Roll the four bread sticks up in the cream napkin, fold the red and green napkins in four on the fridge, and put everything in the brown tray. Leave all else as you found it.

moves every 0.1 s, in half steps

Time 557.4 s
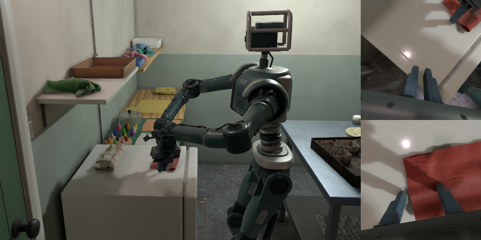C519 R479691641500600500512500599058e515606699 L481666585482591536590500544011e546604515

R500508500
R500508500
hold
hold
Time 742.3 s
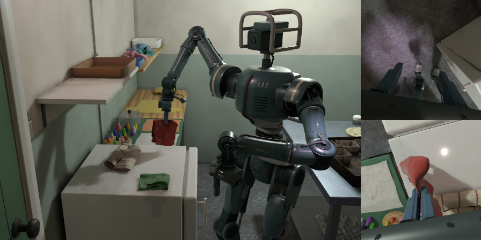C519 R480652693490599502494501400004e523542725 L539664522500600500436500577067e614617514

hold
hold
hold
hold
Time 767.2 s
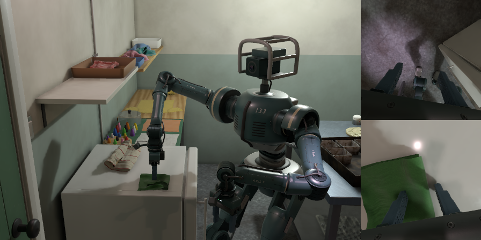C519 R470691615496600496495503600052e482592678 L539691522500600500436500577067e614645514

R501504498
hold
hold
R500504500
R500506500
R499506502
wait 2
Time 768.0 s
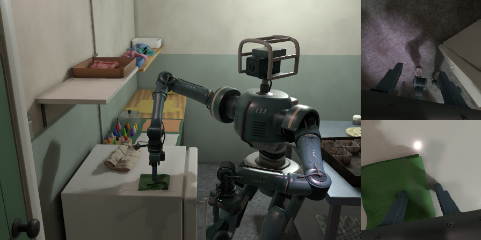C519 R470691614496600496495504600052e482593677 L539691522500600500436500577067e614645514

R500506500500500500496
R499506497500500500493
R500506496
R500506496500500500495
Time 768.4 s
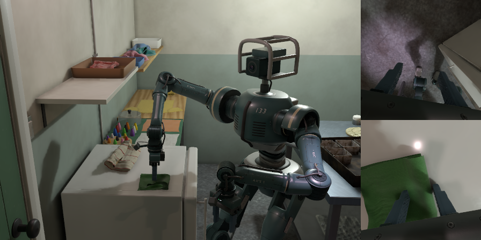C519 R470691614496600496495504600041e482593677 L539691522500600500436500577067e614645514

R500506496
R500506496500500500496
hold
R499506497501500498496
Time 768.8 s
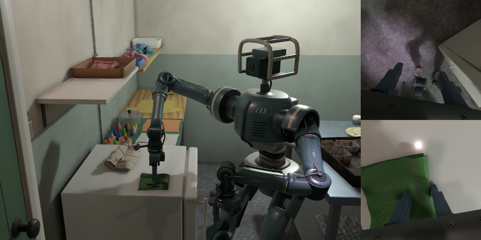C519 R470691613496600496495504600033e482593676 L539691522500600500436500577067e614645514

R499506497
R499506497502500501496
R500508496
R501508498500500500497
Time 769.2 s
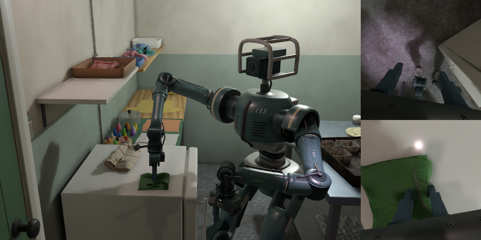C519 R470691612496600496495504600026e482593675 L539691522500600500436500577067e614645514

R501508498
R501508498503500499496
R499508497503500499500
R501508498503500499496
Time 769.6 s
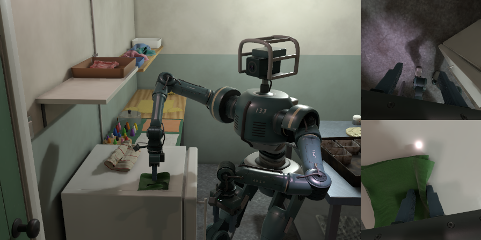C519 R470691611497600496495504600019e482593675 L539691522500600500436500577067e614645514

R501508498
R501508498500500500496
R501508498
R501508498501500498496
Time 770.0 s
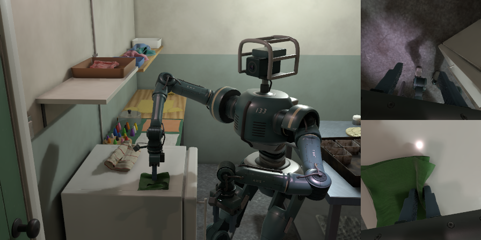C519 R470691610496600495495505600012e482593674 L539691522500600500436500577067e614645514

hold
R500508496502500501497
hold
R500508496500500500497
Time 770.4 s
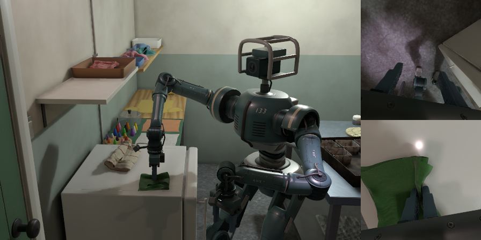C519 R470691610496600496495504600006e482593673 L539691522500600500436500577067e614645514

hold
R502508497
R500508496
R500508496
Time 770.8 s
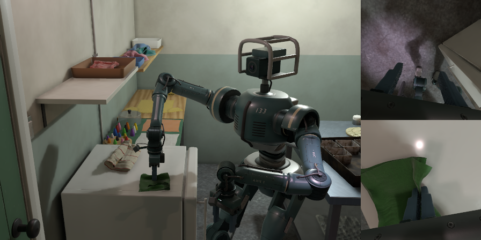C519 R470691609497600496495504600004e482593672 L539691522500600500436500577067e614645514

hold
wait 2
R501502498
R499494497497500501500
R499484495
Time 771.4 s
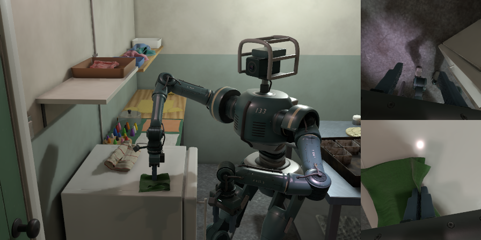C519 R470690608496600495495505600004e482593673 L539691522500600500436500577067e614645514

R499474495495500501500
R500472493493500500500
R498472492493500500500
R500478493495500501500
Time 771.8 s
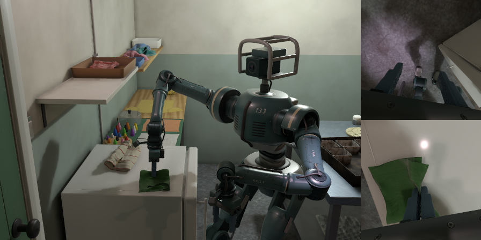C519 R470685607496599490495510599004e483591676 L539691522500600500436500577067e614645514

R500484496
hold
hold
hold
R500498500
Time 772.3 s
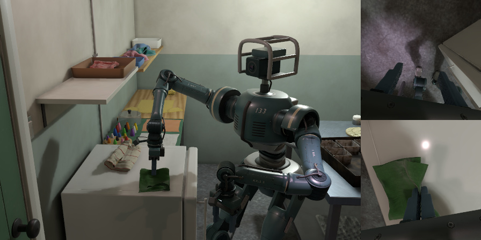C519 R470683606495599489495510599004e483590676 L539691522500600500436500577067e614645514

R500492500e498496503 L500492500e500492500
R498480499e498484503 L500480500e500480500
R500468500e499468502 L500466500e500466500
R500456500e502458501 L500456500e500458500
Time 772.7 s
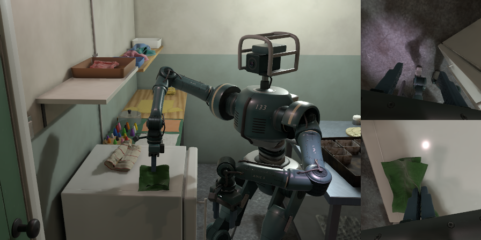C519 R470678606495599489495511599004e483586677 L539686522500600500436500577067e614641514

R500446500e502452504 L500446500e498454499
R500450500e501454503 L500450500e500456500
R500454500e502454501 L500454500e500456500
R500462500e500460500 L500462500e500460500
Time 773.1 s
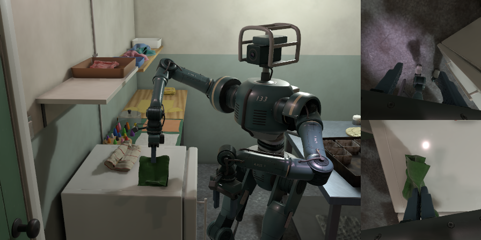C519 R470667606495599489495510599004e483576677 L539675522500600500436500577067e613631513

R500462500e500462500 L500462500e500460500
R500460500e500460500 L500462500e500460500
R500460500e500460500 L500460500e500460500
R500462500e500460500 L500462500e500462500
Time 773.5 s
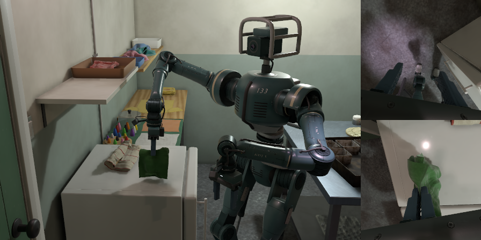C519 R470658606495599489495510599004e483568677 L539666522500600500436500577067e613622513

R500462500e500460500 L500462500e500462500
R500460500e500460500 L500460500e500460500
R500460500e500460500 L500460500e500460500
R500466500e498462499 L500466500e502462501
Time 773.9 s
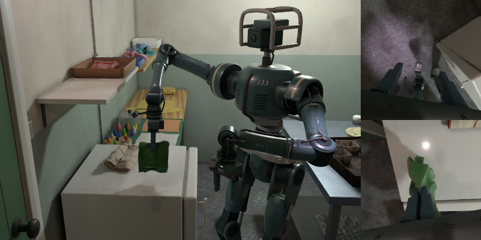C519 R470650606495599489495510599004e483559677 L539658522500600500436500577067e613614513

R500474500e498466496 L500474500e502466501
Re498480496 Le502480501
R500498500
L500500500
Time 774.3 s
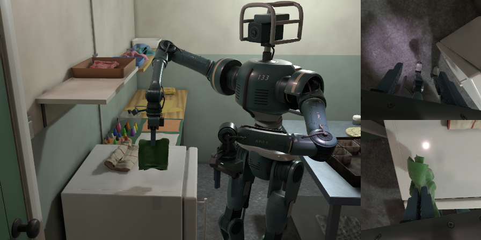C519 R470648606495599489495510599004e483555676 L539656522500600500436500577067e614609514

hold
hold
hold
hold
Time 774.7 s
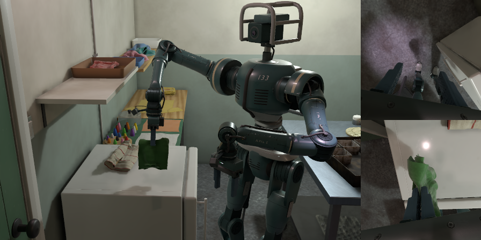C519 R470647606495599489495510599004e483555677 L539656522500600500436500577067e614609514

hold
hold
hold
hold
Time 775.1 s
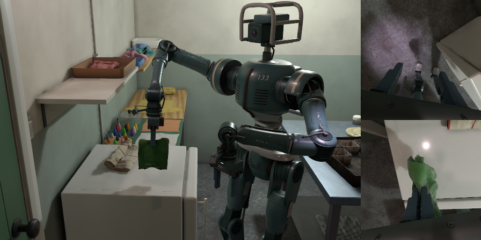C519 R470647606495599489495510599004e483555677 L539656522500600500436500577067e614609514

hold
hold
hold
hold
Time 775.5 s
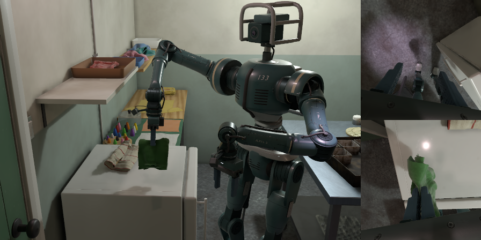C519 R470647606495599489495510599004e483555677 L539656522500600500436500577067e614609514

hold
hold
hold
hold
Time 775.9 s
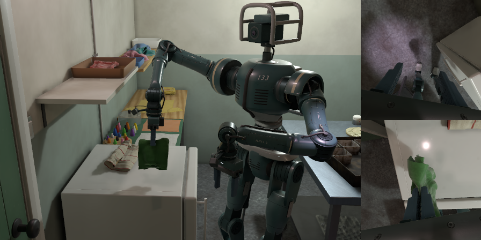C519 R470647606495599489495510599004e483555677 L539656522500600500436500577067e614609514

hold
R499486509499508502500
R498468520496516502500
R494452529494522506500
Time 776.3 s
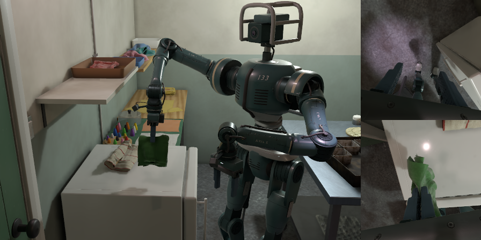C519 R470643609493599488503512599004e484553680 L539656522500600500436500577067e614609514

R493442535495528509500
R494438538496530507500
R494436538494530506500
R494436538493530508500
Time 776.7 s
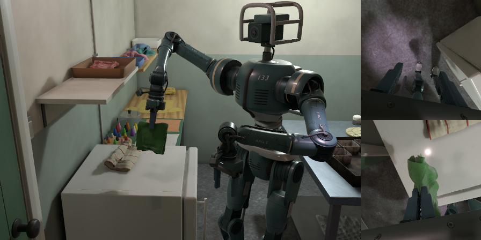C519 R468629617484598486524518596004e489546691 L539656522500600500436500577067e614609514

R495438536495532509500
R495438536496532507500
R495438536496530507500
R497438537494530506500
